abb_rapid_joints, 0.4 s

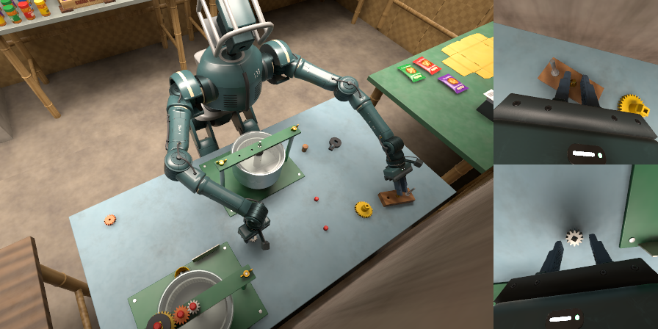R joints 89 31 -103 65 -85 78 29, 580 -227 34, -1 0 -100, 8 -100 0, 50. L joints 86 36 -107 38 -77 31 1, 751 409 66, 71 0 -71, 0 -100 0, 20. Torso joints 255. Base. Camera 839 -469 1061, -45 32 -84, 53 85 5
T_ROB_R: MoveAbsJ [89.4,31.2,-102.7,65.2,-84.7,78.3,29.0], vmax, fine, tool0;
T_ROB_R: g_MoveTo 49.9;
T_ROB_L: MoveAbsJ [85.8,35.6,-107.1,37.7,-77.2,30.6,1.2], vmax, fine, tool0;
T_ROB_L: g_MoveTo 20.1;
Set_torso [254.8];
Set_base [0.0,0.0,0.0];

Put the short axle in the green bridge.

T_ROB_L: MoveAbsJ [82.8,34.3,-105.4,34.6,-75.7,29.3,-1.9], vmax, fine, tool0;
T_ROB_L: g_MoveTo 17.1;
